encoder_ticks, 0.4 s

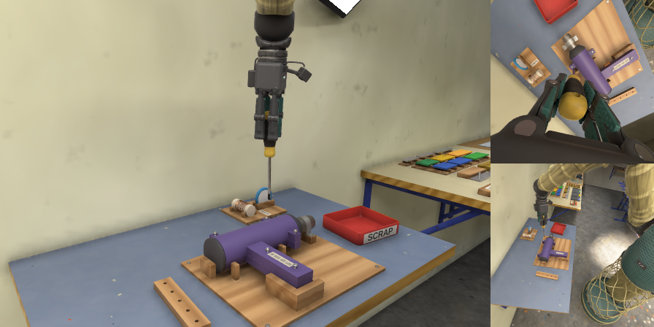R joints 134 -7 -50 109 51 -52 100, 623 -551 272, 3 0 -100, -13 99 -1, 31. Torso joints 710. Base. Camera 344 240 411, 38 -89 -25, -92 -39 1
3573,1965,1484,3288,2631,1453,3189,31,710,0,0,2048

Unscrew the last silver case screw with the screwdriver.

3521,1926,1426,3285,2694,1407,3487,22,709,0,0,2048
